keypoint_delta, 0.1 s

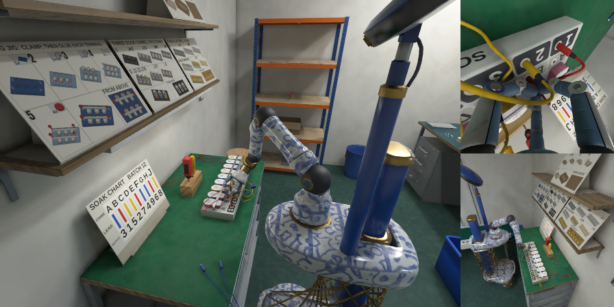R -16 769 1086, -59 69 -42, -55 -72 -42, 1, tips 0 -8 130, 8 3 133, -8 3 134. Base. Camera 837, 0 43 90, 100 0 0

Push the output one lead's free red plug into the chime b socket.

R501499501498497498502504502t500502499i488494492m512495492 B500500500
